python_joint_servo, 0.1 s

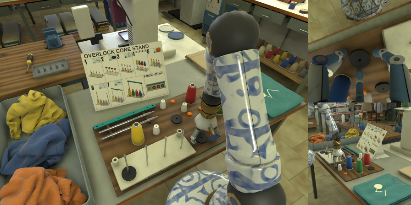R joints 7 33 -22 129 31 23 -95, 371 -159 27, -1 0 -100, 77 64 -1, 71, tips 0 -43 147, 37 22 147, -37 22 147. Torso joints 541. Base. Camera 28 261 732, 63 -33 -70, -47 -88 -1
arm.servo_j([0.126, 0.583, -0.388, 2.248, 0.546, 0.405, -1.656])
arm.gripper.move(0.071)
arm.move_thumb(0.000, -0.043, 0.147)
arm.move_index(0.037, 0.022, 0.147)
arm.move_middle(-0.037, 0.022, 0.147)
torso.move(0.541)
base.move(0.000, 0.000, 0.000)

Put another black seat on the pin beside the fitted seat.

arm.servo_j([0.137, 0.590, -0.377, 2.249, 0.553, 0.394, -1.665])
arm.move_index(0.038, 0.022, 0.147)
arm.move_middle(-0.038, 0.022, 0.147)
